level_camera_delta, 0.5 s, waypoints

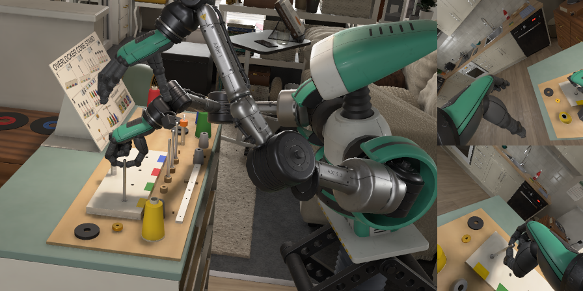R -185 645 1199, -9 100 -2, -99 -9 -13, 0, tips 18 36 105, 19 55 107, 7 45 63, -10 42 56, -22 42 51. L -130 375 997, 0 100 0, 99 0 15, 96, tips 15 12 123, 21 -106 124, 4 -106 125, -13 -107 122, -28 -104 102. Base. Camera 1627, 3 43 90, 100 -8 0

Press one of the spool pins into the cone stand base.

R500506500500500499500t501514492i503486492r500500500l500500500 L498501500500500500500 B500500500
